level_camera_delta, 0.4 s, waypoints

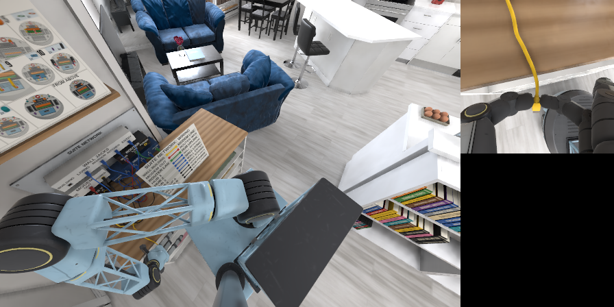R -396 1026 31, -23 86 45, 79 -11 61, 8, tips 0 -18 157, 30 106 171, 0 14 159, -30 113 166. Base. Camera 1810, 0 84 54, 100 0 0

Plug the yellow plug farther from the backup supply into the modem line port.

R500486500500500500492t500515491i500502498m500476485r500489507 B500500500
